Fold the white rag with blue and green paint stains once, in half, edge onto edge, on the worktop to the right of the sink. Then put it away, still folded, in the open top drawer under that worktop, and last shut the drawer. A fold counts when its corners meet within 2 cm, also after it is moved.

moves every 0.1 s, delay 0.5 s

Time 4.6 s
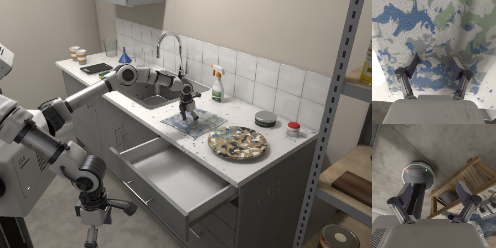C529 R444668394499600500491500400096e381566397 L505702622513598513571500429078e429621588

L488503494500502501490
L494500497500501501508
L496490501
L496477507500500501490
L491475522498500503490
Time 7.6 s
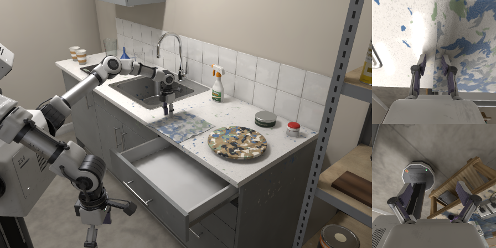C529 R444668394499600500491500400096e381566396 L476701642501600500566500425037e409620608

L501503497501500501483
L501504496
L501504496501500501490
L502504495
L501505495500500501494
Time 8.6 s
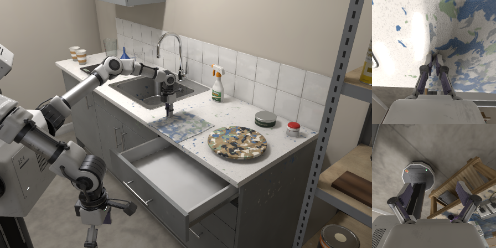C529 R444668394499600500491500400096e381566397 L478701640500600500566500425008e411620606

L503486494497500498500
L509467488494500495500
L518457478491500493500
L524461468490500492500
L530474460491500492500
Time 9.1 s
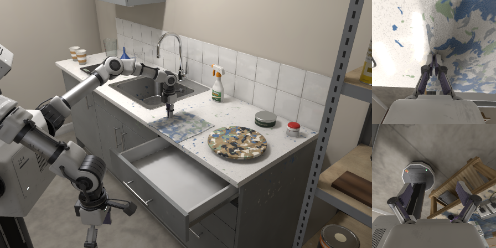C529 R444668394499600500491500400096e382566397 L479701639500600501566500425004e412620606

L534489457492500493500
L536504457494500494500
L537513457496500496500
L536517457497500497500
L534518458
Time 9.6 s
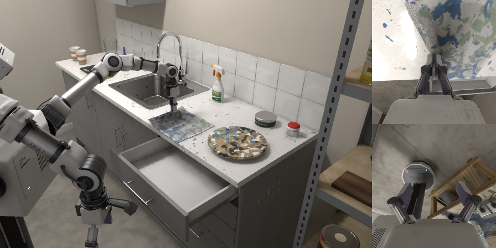C529 R444668394499600500491500400096e381566396 L486687631509599490566487426004e412615603

L528515465
L522512472
L512507484
hold
hold
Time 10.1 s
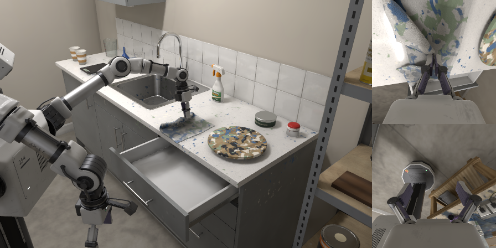C529 R444668395499600500491500400096e381566397 L504689611516597481564475428003e425616591

hold
hold
hold
hold
hold
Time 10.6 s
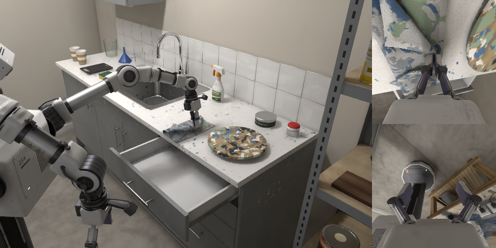C529 R444668394499600500491500400096e381566397 L514695599517597481564474428003e433621582

hold
hold
hold
hold
hold
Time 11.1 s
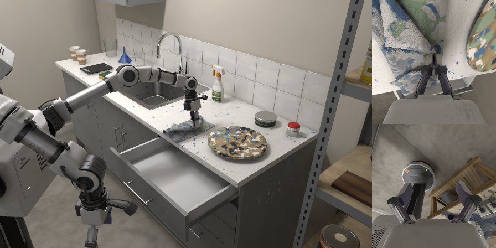C529 R444668394499600500491500400096e381566397 L514695599517597481564474428003e433621582

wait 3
L499500498
L499505498
L499510498500501500516
L499508499
hold
L498499499
L497497499501500500500
L496489501504501503500
L496481502507503505497
L496481502507508505500
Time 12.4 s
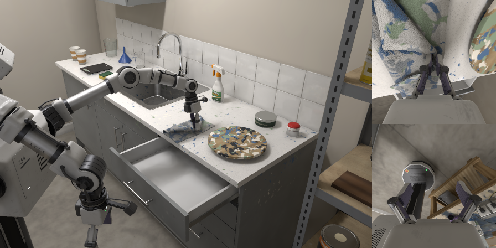C529 R444668394499600500491500400096e381566397 L515698599517597480564474427017e434623582

L495487501506515503497
L494492502506525502500
L494494504506534501500
L493496504506543500500
L492497504505549500496
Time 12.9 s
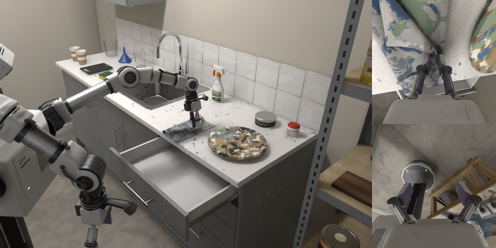C529 R444668395499600500491500400096e381566397 L514694600513598485563480425016e435622581

L491498504505552500500
L492499504505552500500
L492500503505550499500
L493502502505545499500
L494504502504534499500
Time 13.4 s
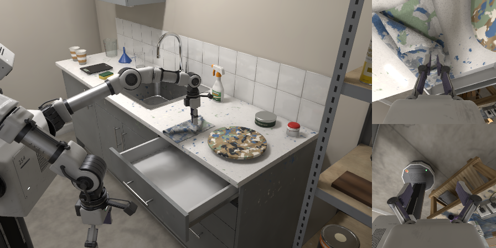C529 R444668394499600500491500400096e381566397 L512691602505599491521490403013e436623578

L495507501503523500503
L497512500501511500503
L498516499501504500517
L498514499
L499507499500500500528
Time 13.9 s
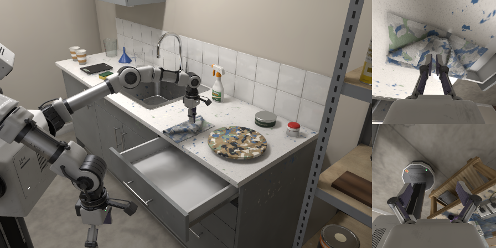C529 R444668394499600500491500400096e381566397 L509691604500600497439498420009e435621578

L499503498
L499502498500499500534
L499503498
L500503498500500499534
L500503498
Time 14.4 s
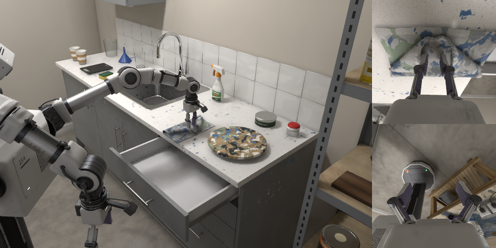C529 R444668394499600500491500400096e381566397 L508698605500600500424500435027e436622579

L499502498
L499501499
L498500497
L494499490
L489498482
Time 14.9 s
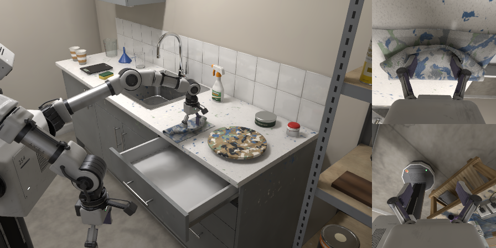C529 R444668394499600500491500400096e381566397 L509700604500600500424500435083e437624578

L485497476
L485495476500500500495
L487487483
L491479492500500501491
L493477499
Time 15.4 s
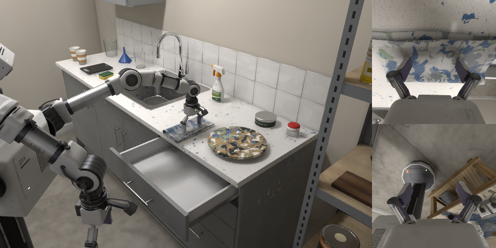C529 R444668394499600500491500400096e381566397 L508701603500600500424500435096e436623578

L495480501
L496488501
hold
L499499500
hold
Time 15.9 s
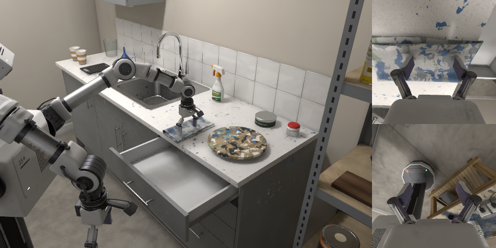C529 R444668394499600500491500400096e381566397 L503697594500600500424501435086e431611578

hold
L500493506500499499494
L502489513500498499486
L503499518500498500500
L504514518500498500500
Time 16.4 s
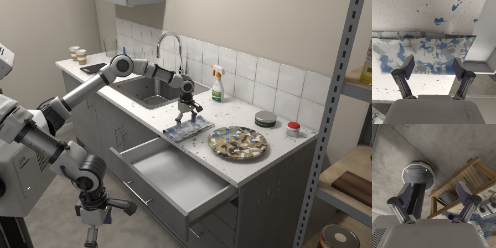C529 R444668394499600500491500400096e381566397 L502692595500600500424500435086e429609578

L503522512
L501521505
L498518500
L496515498
L492508493500501500500
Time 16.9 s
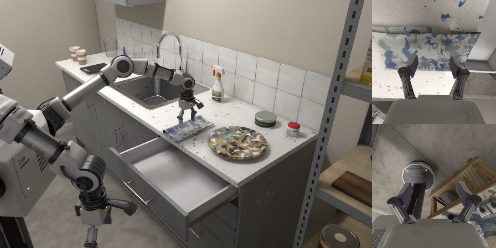C529 R444668394499600500491500400096e381566397 L503690599500600500425500434072e430611580

L486502489500503500500
L483500487500504500500
L485501489500504500500
L491501493
L495498496
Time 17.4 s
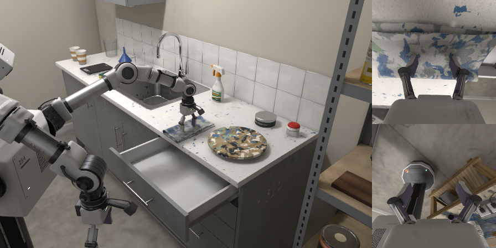C529 R444668394499600500491500400096e381566397 L504701602500600500426500433072e433617581

L497486498
L495474497501500499500
L484471489505500495500
L469476479509500490503
R497499498500500499500 L459484471512500486500
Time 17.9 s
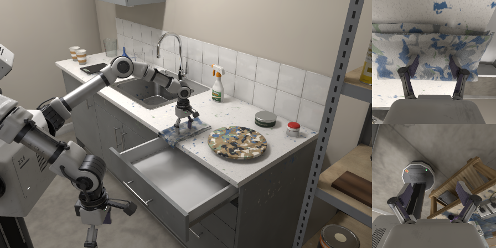C529 R444668394499600500491500400096e381566397 L498701598501600500423501437072e429611582

R498499499 L457491469512500485503
L461499471513500484500
L468505476513500485500
L476512481512500486500
L482516486511500486497
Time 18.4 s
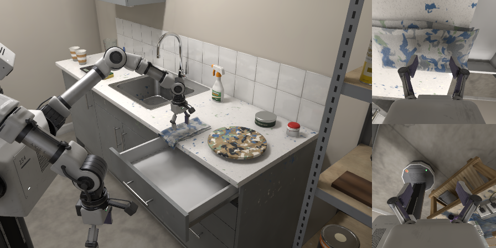C529 R445668394499600500491500400096e381566397 L492692594507600506423510437073e419600585

L487519490511500486500
L489521492511500485496
L492520493511500486500
L494517493509500488500
L496510495505500492500
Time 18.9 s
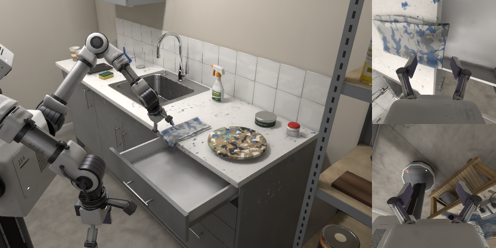C529 R444668394499600500491500400096e381566397 L475692581533590528430544443076e404588587

hold
L498500500500500499500
hold
hold
L510499507
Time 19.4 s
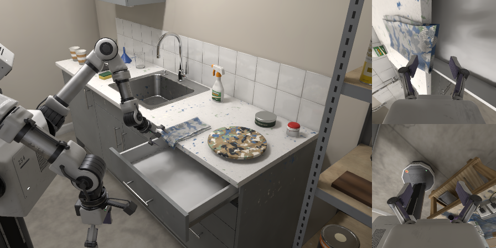C529 R444668394500600500491500400096e381566397 L470702577552573544443568454072e416592579

R499500499 L520500514500499500500
L522500517
L519500516
L517499514
L515498512
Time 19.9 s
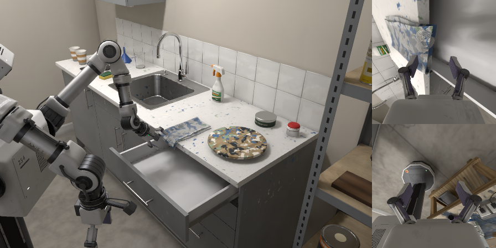C529 R444668394500600500491500400096e381566397 L469704576555571545446571455072e419594578

L508496507
L501493501500500500492
L495492496
L492492494501500499479
L492492495
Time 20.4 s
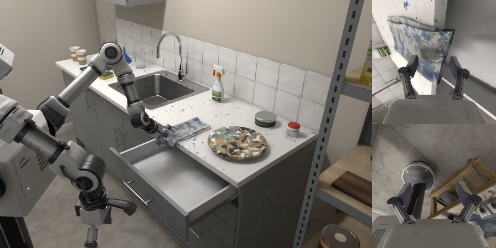C529 R444668394500600500491500400096e381566397 L480704584554571545446570454072e418597582

L494491495500500500479
L496492496
L496493497500500500480
L496496498
L497499498500500500480
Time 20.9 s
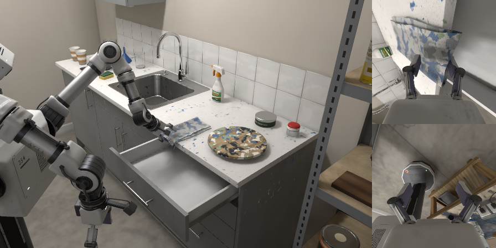C529 R444668394500600500491500400096e381566397 L480702585554571545446571454053e417596583

hold
L498500499
hold
hold
L499499500
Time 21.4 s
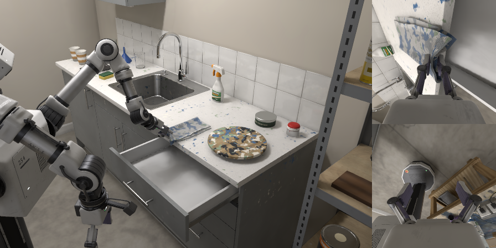C529 R444668394500600500491500400096e381566397 L478699583554571545446571455017e414594583

hold
hold
hold
hold
L499499500
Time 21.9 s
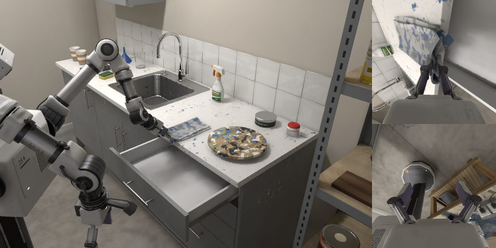C529 R444668394500600500491500400096e381566397 L478699583554571545446571454006e415594583

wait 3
L498499498500500500522
L497499497500500500540
L496499497501500499540
L495500497503500497540
L494506496506500493529
L493511495509500490521
L496517496510500487500
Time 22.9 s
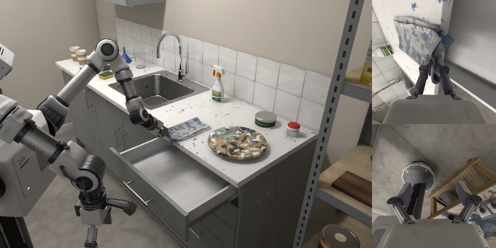C529 R444668394500600500491500400096e381566397 L478699583554571545446571454016e415594583

L499518498510500487500
L499513499507500492500
L499505500503500497500
hold
hold
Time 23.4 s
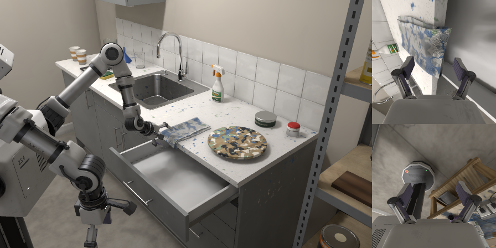C529 R444668394500600500491500400096e381566397 L476702581561560552454580462086e421596578

hold
hold
hold
hold
hold
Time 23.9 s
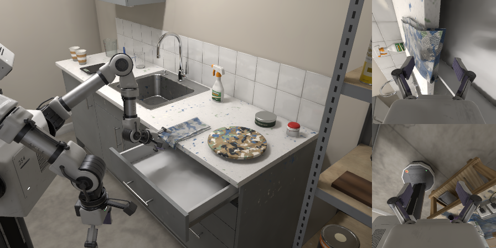C529 R444668394500600500491500400096e381566397 L476707581566550556462587468086e431605571

L500499501
L506499506
L513499511
L515497513
L512495511
L506491506
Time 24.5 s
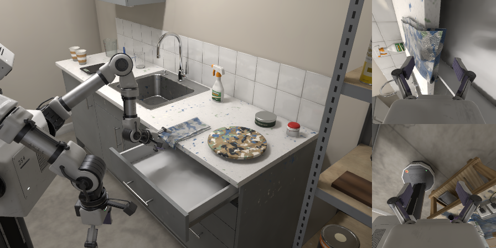C529 R444668394500600500491500400096e381566397 L476707581566550556462587468086e431605571

L501488501500500499494
L495488496
L491490493500500500485
L488491491
L488491490500500500483
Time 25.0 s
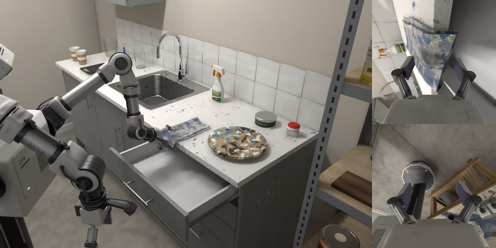C529 R444668394500600500491500400096e381566397 L482707586566550556462587468086e428605576

L489492492499500501500
L493492494497500503479
L497494499495500507500
L501495502493500510476
L503497503491500510500
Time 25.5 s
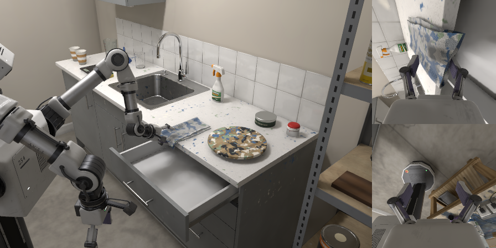C529 R444668394500600500491500400096e381566397 L480702584566550556462587468069e425601576

L503498502491500509474
L501500501494500507500
L500500500496500505500
L499501499
L499500499499500501500
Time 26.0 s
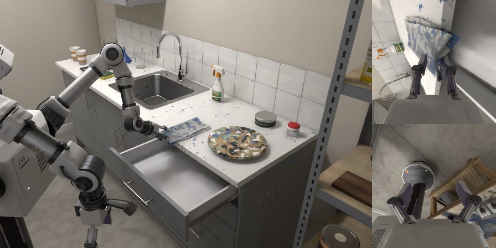C529 R444668394500600500491500400096e381566397 L477699582562559552455581462025e420596578

hold
hold
hold
hold
L499484500496500505500
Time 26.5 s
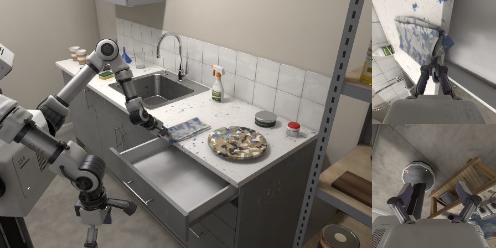C529 R444668394500600500491500400096e381566397 L478699583555570546446571455005e415594582

L500469501492500511500
L501455500488499515500
L501450499486499516500
L501445497486497515500
L501442496487495514500
L500440494488493512500
L498441492489491511500
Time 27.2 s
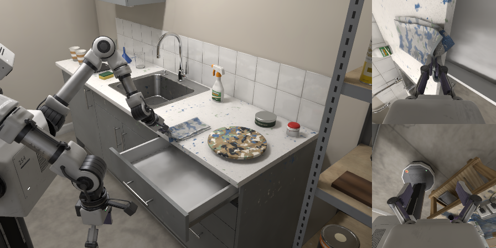C529 R445668394499600500491500400096e381566397 L478694583549576542441565451005e409590585

L495446491490487509500
L492453490492483508500
L486467489495476506500
L479482487498469504500
L475495485500464502500
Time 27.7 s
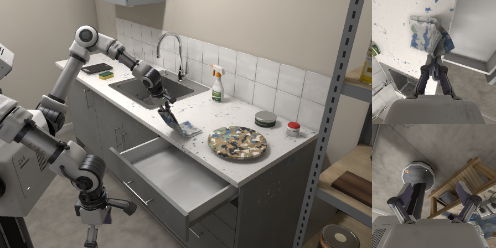C529 R444668394499600500491500400096e381566397 L479666582527593525433536435005e396579582

L473503485502463501500
L473509485503462501500
L473513486503462501500
L475519487503462500500
L477526488503463500500
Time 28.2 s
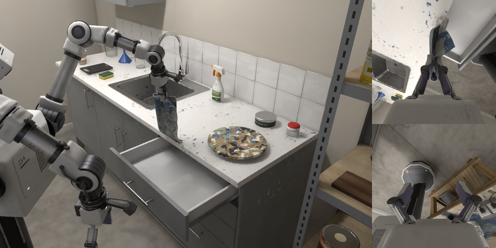C529 R444668394500600500491500400096e381566397 L475647577510598519457521412005e393573572

L482535491503466501500
L486540493503470502500
L490538495503477502500
L493529497502483501500
L496515499501491500500
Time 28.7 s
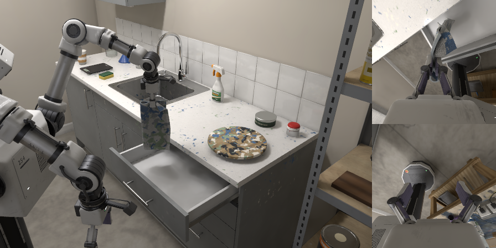C529 R444668394500600500491500400096e381566397 L462652570495597525518525405005e392570566

hold
hold
hold
hold
hold
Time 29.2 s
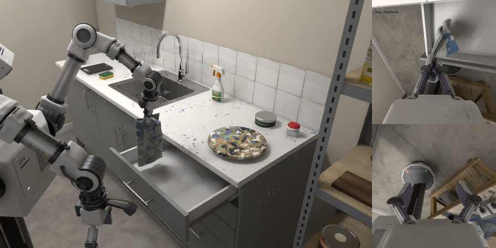C529 R445668394500600500491500400096e381566397 L456670566481595524558531425004e401574564

hold
hold
hold
hold
hold
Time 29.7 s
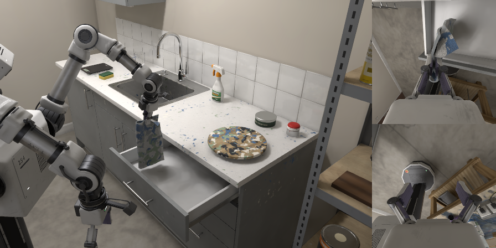C529 R444668394500600500491500400096e381566397 L456671566480595524560531426004e402574565

hold
hold
hold
hold
hold
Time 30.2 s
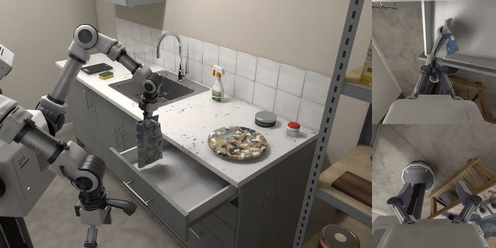C529 R444668394500600500491500400096e381566397 L456671566480595524560531426004e402574565

hold
hold
hold
hold
hold
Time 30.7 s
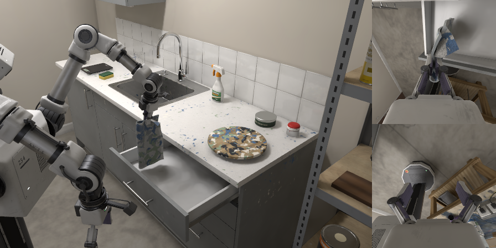C529 R444668394500600500491500400096e381566397 L456671566480595524560531426004e402574565

hold
hold
hold
hold
hold
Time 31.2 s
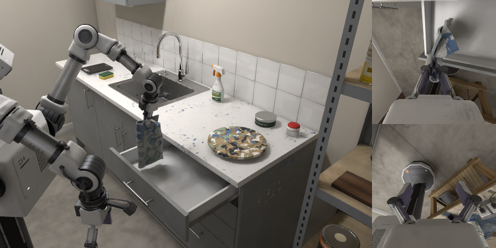C529 R444668394500600500491500400096e381566397 L456671566480595524560531426004e402574565

hold
hold
hold
hold
hold
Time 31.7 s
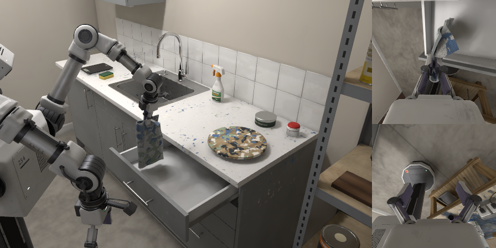C529 R444668394500600500491500400096e381566397 L456671566480595524560531426004e402574565

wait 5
L500501498
L507508489
L515516480
L522521470
L526522465500499499500
L528521463
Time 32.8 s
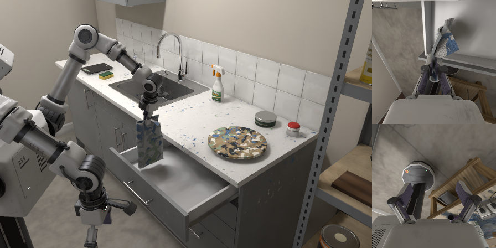C529 R444668394500600500491500400096e381566397 L456671566480595524560531426004e402574565

L528520463
L528522464
L527525465500500500500
L526529467
L524533469500500500500
